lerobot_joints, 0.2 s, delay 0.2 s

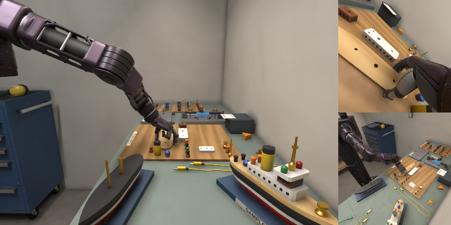R joints 55 53 -92 83 28 -66 112, 501 -360 23, 1 -1 -100, 57 -82 2, 55, tips 13 6 105, 20 73 105, 5 73 105, -8 33 49, -18 33 44. Torso joints 805. Base. Camera -110 -840 357, 77 58 -26, 60 -80 -1
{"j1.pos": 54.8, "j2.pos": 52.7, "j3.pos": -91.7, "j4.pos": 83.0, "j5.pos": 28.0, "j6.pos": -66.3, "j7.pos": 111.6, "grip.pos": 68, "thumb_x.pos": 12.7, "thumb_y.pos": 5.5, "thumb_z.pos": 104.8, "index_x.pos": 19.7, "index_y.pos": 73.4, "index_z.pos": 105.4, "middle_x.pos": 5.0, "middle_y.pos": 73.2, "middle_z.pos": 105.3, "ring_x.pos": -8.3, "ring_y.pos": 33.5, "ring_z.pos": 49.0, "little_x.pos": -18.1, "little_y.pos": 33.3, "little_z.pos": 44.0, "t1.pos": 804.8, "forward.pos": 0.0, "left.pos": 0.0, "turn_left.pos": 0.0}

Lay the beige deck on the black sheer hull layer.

{"j1.pos": 54.8, "j2.pos": 52.7, "j3.pos": -91.7, "j4.pos": 83.0, "j5.pos": 28.0, "j6.pos": -66.3, "j7.pos": 111.6, "grip.pos": 82, "thumb_x.pos": 13.0, "thumb_y.pos": 0.1, "thumb_z.pos": 104.7, "index_x.pos": 19.2, "index_y.pos": 79.1, "index_z.pos": 105.4, "middle_x.pos": 5.0, "middle_y.pos": 78.7, "middle_z.pos": 105.3, "ring_x.pos": -8.2, "ring_y.pos": 33.3, "ring_z.pos": 51.5, "little_x.pos": -17.9, "little_y.pos": 33.2, "little_z.pos": 45.5, "t1.pos": 804.8, "forward.pos": -0.1, "left.pos": 0.2, "turn_left.pos": 0.0}
